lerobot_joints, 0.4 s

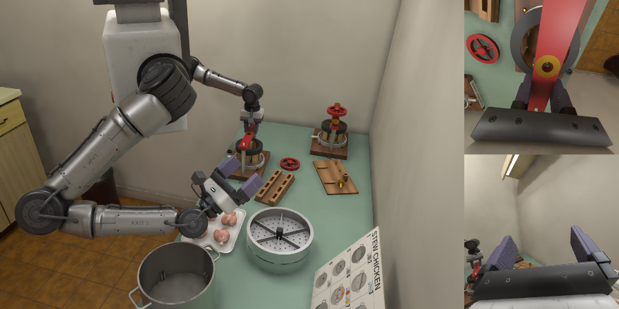R joints -59 10 25 139 -8 44 35, 199 -324 1256, 82 28 49, 28 -96 9, 94. L joints 29 54 -54 104 54 -81 -79, 427 330 997, 0 0 -100, -86 52 0, 34. Torso joints 667. Base. Camera -6 -991 1757, 21 81 -54, 97 -25 0
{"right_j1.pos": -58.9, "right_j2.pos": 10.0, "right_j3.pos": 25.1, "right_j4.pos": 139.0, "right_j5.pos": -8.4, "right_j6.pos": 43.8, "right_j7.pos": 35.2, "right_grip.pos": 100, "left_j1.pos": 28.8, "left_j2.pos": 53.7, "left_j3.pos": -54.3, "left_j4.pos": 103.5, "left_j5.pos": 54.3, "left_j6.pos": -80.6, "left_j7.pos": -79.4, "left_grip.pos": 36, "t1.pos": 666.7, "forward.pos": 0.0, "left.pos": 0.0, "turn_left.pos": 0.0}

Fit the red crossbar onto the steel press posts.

{"right_j1.pos": -58.9, "right_j2.pos": 10.1, "right_j3.pos": 25.1, "right_j4.pos": 139.0, "right_j5.pos": -8.4, "right_j6.pos": 43.8, "right_j7.pos": 35.2, "right_grip.pos": 100, "left_j1.pos": 28.4, "left_j2.pos": 53.2, "left_j3.pos": -54.6, "left_j4.pos": 102.3, "left_j5.pos": 54.0, "left_j6.pos": -79.7, "left_j7.pos": -79.8, "left_grip.pos": 0, "t1.pos": 666.8, "forward.pos": 0.1, "left.pos": 0.1, "turn_left.pos": 0.0}
